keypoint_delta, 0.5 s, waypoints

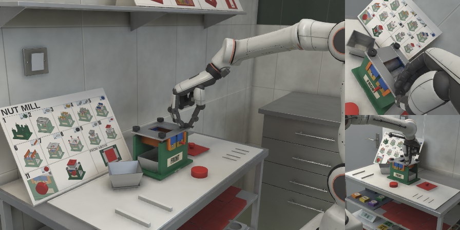R 54 360 1188, -5 100 0, -99 -5 16, 13, tips 16 49 176, 34 81 177, 8 85 178, -14 60 80, -31 59 73. Base. Camera 530, 0 27 96, 100 -2 0

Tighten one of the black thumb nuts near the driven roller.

R500500499488499503514500500t515537485i497484494m499479490r500501499l501500500 B500500500
